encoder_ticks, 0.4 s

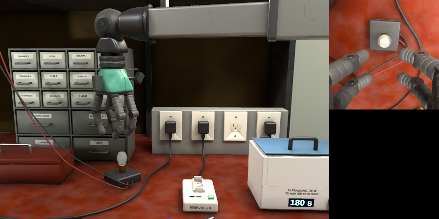R joints 61 222 222 0 -90 -154, 490 -810 134, 0 1 -100, -5 100 1, 36, tips 18 -26 147, 18 26 146, -18 26 147, -18 -25 146. Torso joints 850. Camera 888 -193 316, -66 -73 -18, -74 67 0
2748,222,222,2048,1020,291,36,18,-26,147,18,26,146,-18,26,147,-18,-25,146,850

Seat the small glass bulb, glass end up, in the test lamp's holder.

2748,222,222,2048,1020,291,36,19,-27,147,18,26,147,-18,26,147,-18,-26,146,878
